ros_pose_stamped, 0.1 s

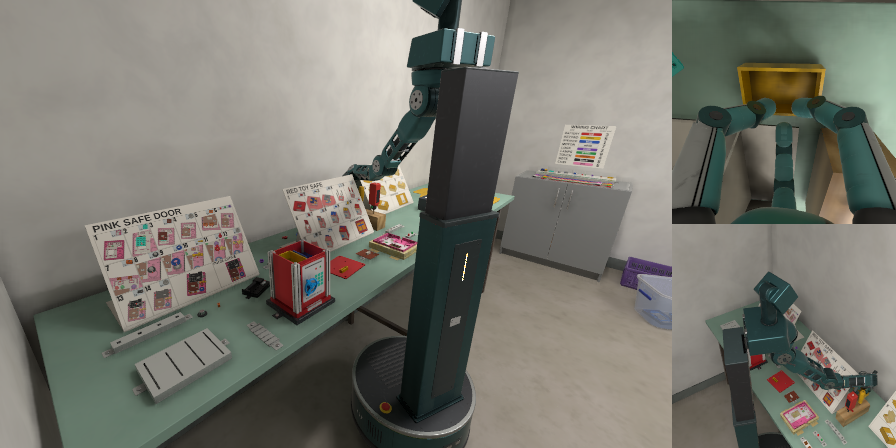R 580 99 41, 3 10 -99, -12 -99 -10, 20, tips 0 -18 152, 16 9 152, -16 9 152. Base. Camera -789 759 559, 85 -40 -35, -43 -90 1
pose: {position: {x: 0.5797, y: 0.0986, z: 0.0410}, orientation: {x: -0.997, y: 0.061, z: -0.014, w: 0.050}}
gripper: {position: 0.0199}
thumb: {thumb_x: 0.0000, thumb_y: -0.0185, thumb_z: 0.1524}
index: {index_x: 0.0157, index_y: 0.0091, index_z: 0.1524}
middle: {middle_x: -0.0157, middle_y: 0.0091, middle_z: 0.1524}
base: {forward: 0.0000, left: 0.0000, turn_left: 0.000}

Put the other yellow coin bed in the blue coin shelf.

pose: {position: {x: 0.5808, y: 0.0984, z: 0.0299}, orientation: {x: -0.997, y: 0.061, z: -0.018, w: 0.049}}
gripper: {position: 0.0173}
thumb: {thumb_x: 0.0000, thumb_y: -0.0155, thumb_z: 0.1524}
index: {index_x: 0.0137, index_y: 0.0081, index_z: 0.1524}
middle: {middle_x: -0.0137, middle_y: 0.0081, middle_z: 0.1524}
